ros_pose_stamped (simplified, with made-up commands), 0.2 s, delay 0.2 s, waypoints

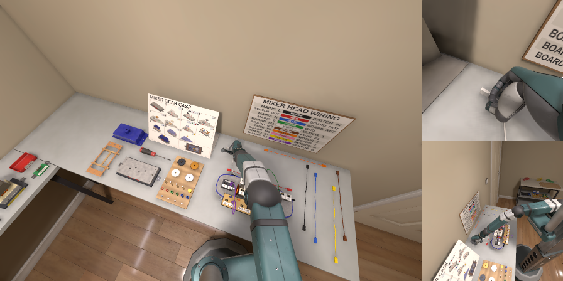R 137 732 -1, -32 23 -92, 59 81 0, 0, tips 18 41 106, 19 51 107, 7 44 68. Base. Head 82 58. Camera -50 242 930, 7 52 -85, 99 -14 0
pose: {position: {x: 0.1373, y: 0.7324, z: -0.0015}, orientation: {x: -0.301, y: -0.932, z: -0.063, w: 0.189}}
gripper: {position: 0.0000}
thumb: {thumb_x: 0.0175, thumb_y: 0.0411, thumb_z: 0.1060}
index: {index_x: 0.0194, index_y: 0.0512, index_z: 0.1068}
middle: {middle_x: 0.0065, middle_y: 0.0437, middle_z: 0.0683}
base: {forward: 0.0000, left: 0.0000, turn_left: 0.000}
head: {pan: 1.432, tilt: 1.014}

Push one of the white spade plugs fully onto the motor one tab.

pose: {position: {x: 0.1371, y: 0.7329, z: -0.0009}, orientation: {x: -0.301, y: -0.933, z: -0.063, w: 0.190}}
thumb: {thumb_x: 0.0195, thumb_y: 0.0543, thumb_z: 0.0977}
index: {index_x: 0.0214, index_y: 0.0397, index_z: 0.0995}
middle: {middle_x: 0.0065, middle_y: 0.0437, middle_z: 0.0635}
head: {pan: 1.422, tilt: 1.013}
